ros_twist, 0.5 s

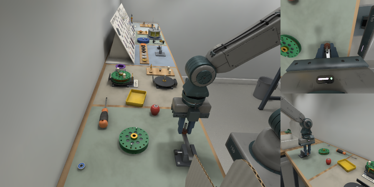R 433 0 917, 0 1 -100, -100 -1 0, 20. Camera 615 439 1348, -4 -83 -55, -100 1 6

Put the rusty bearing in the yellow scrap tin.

twist: {linear: {x: 0.001, y: -0.002, z: 0.009}, angular: {x: -0.02, y: 0.01, z: -2.06}}
gripper: {position: 0.010}
